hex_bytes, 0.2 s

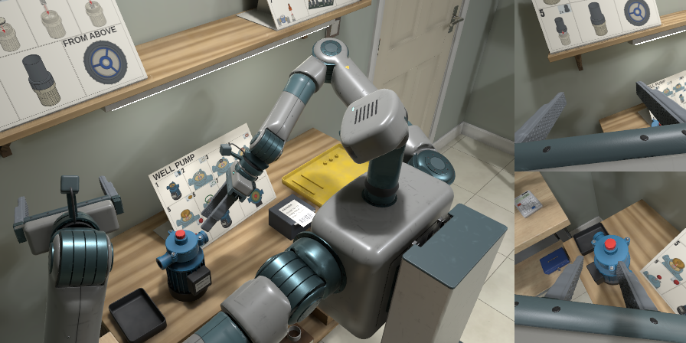R -147 862 914, -62 74 -24, -10 22 97, 60. L -357 543 647, -44 28 85, 89 3 45, 128. Base. Camera 1939, -1 61 79, 100 1 0

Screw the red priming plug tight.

7DF7E77A582A8D6587873800800800800800800000800800800
